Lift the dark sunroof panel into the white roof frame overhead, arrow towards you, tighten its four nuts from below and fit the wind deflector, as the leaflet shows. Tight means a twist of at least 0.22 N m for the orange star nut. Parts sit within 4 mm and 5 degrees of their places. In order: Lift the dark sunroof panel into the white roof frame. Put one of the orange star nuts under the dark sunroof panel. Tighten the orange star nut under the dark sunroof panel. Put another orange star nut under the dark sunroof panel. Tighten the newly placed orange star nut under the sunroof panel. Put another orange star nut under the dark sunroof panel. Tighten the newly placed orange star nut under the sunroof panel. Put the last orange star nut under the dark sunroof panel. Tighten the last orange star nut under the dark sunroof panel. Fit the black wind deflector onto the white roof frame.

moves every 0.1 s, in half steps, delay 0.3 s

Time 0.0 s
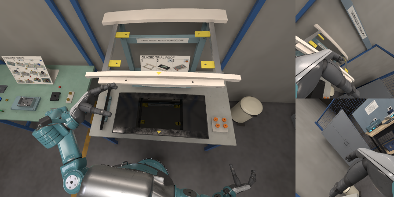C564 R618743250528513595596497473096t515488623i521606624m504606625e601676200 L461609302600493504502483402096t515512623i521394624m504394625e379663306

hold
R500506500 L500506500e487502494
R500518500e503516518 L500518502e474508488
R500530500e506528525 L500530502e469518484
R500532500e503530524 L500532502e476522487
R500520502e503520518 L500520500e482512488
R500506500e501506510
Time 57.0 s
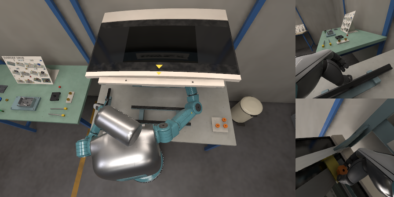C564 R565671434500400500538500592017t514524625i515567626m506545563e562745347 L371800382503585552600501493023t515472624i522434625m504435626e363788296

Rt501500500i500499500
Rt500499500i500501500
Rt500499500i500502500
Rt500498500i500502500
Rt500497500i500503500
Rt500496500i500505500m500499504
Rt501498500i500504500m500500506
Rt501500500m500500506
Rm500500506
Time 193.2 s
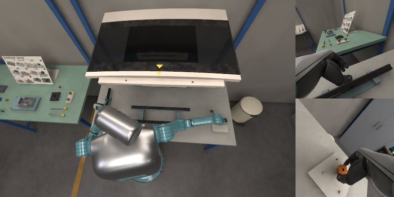C564 R635819340500600499600500510016t515526624i515569625m507545562e540782328 L371800382503585552600501493023t515472624i522434625m504435626e363788296

R504434500474484487500
R503434498470482485500
R503436498469484486500
R503438498469486486500
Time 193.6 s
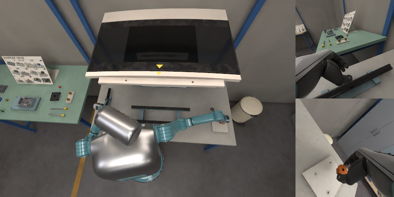C564 R636806339507599486598496518016t516526624i515569625m507545562e541781328 L371800382503585552600501493023t515472624i522434625m504435626e363788296

R504438500468486484500
R502438499468486482500
R500438500468486482500
R497438502469488483500
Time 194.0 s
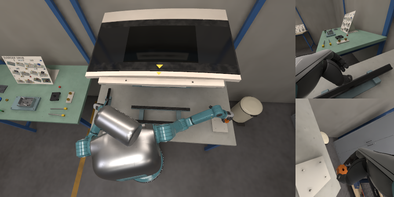C564 R637793338520592465595491531016t516526624i515569625m507545562e543781326 L371800382503585552600501493023t515472624i522434625m504435626e363788296

R496440505468488484500t499508498
R494440506467488483500
R492440507467490480500
R491440508468490482500
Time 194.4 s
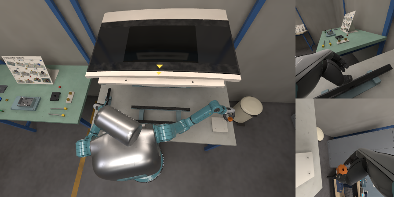C564 R637779338535578448590488542016t515526624i515569625m507545562e545781323 L371800382503585552600501493023t515472624i522434625m504435626e363788296

R487442510468490482500
R484442512468490482500
R482444513467492480500
R480444514469492479500
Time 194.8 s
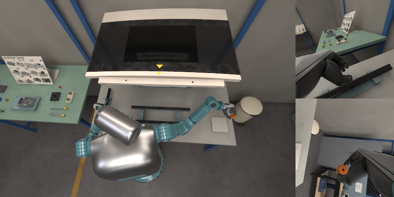C564 R635766339549558435584487552016t515525624i515569625m507545562e547781320 L371800382503585552600501493023t515472624i522434625m504435626e363788296

R477446516469492479500
R475446517469492479500
R473448518469492479500
R470448520469492479500
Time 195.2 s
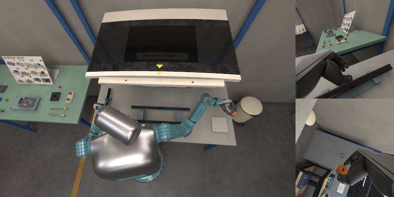C564 R631753342560534428579488560016t515525624i515569625m507545562e549781317 L371800382503585552600501493023t515472624i522434625m504435626e363788296

R467450522469494479500
R465452523468494477500
R464454521468494477500
R462456522469494479500
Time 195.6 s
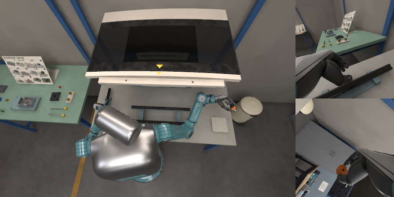C564 R625741346567507426574491567016t515525624i515569625m507545562e552780314 L370800382503585552600501493023t515472624i522434625m504435626e363788296

R459458524469496479500
R456460524468496477500t501509498
R454462525470496476500
R451464524470496476500
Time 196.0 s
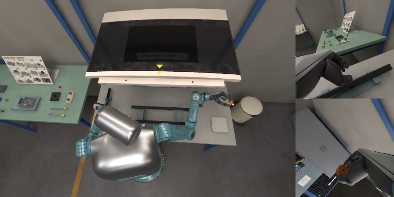C564 R617731352569479431570496571016t515525624i515569625m507545562e554779311 L370800382503585552600501493023t515472624i522434625m504435626e363788296

R450464525470496476500
R450466525470496476500
R450468525470498476500e521484485
R449470523470498473500
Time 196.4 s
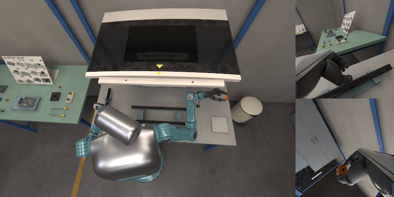C564 R607722357566453441567501574016t515526624i515569625m507545562e557777308 L370800382503585552600501493023t515472624i522434625m504435626e363788296

R446472523470498473500
R446472523471500475500
R446470523471502475500
R447470520472504472500
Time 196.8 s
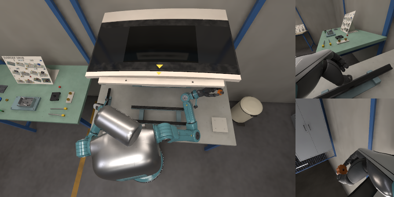C564 R596714363556430455566505575016t515526624i515569625m507545562e561774305 L371800382503585552600501493023t515472624i522434625m504435626e363788296

R447470520472504472500
R449468520472506472500
R451466519473508474500e524472502
R456464519475510473500
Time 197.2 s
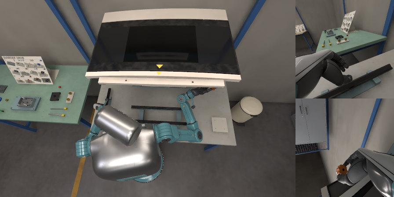C564 R584708368541413471569508572016t515526624i515569625m507545562e564771304 L371800382503585552600501493023t515472624i522434625m504435626e363788296

R459456517477512472500
R461450516478514474500
R467442515479518475500
R475434512481520476500
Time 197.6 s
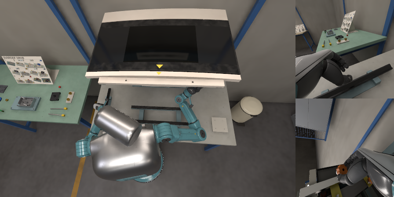C564 R573699373521403486575507565016t515526624i515569625m507545562e569765305 L371800382503585552600501493023t515472624i522434625m504435626e363788296

R483432507486518480500e523460519
R489436504492514486500e520460518
R495446503495508491500e514470515
R498458501e509478511
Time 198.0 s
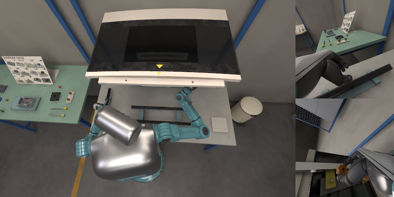C564 R567686376504400498584502554016t515526624i515569625m507545562e573758309 L371800382503585552600501493023t515472624i522434625m504435626e363788296

R500474500
R500484500
hold
R500498500
